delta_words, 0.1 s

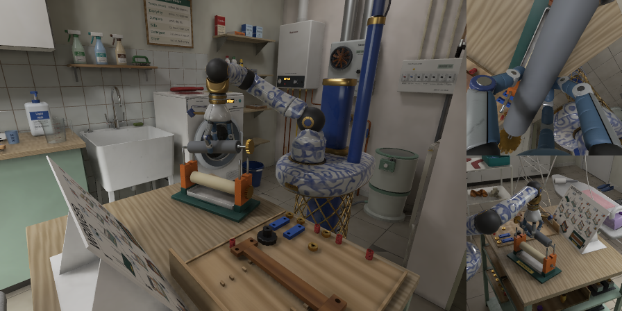R -52 235 832, -1 100 0, 55 0 84, 30, tips 0 -39 147, 8 13 147, -8 13 146. Base. Camera 444, 0 30 95, 100 -1 0

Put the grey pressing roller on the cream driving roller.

R right 3 down 3 near 1 tipaway 3 cw 2 tipleft 4 close 15t500513497i498495498m505487495 B500500500
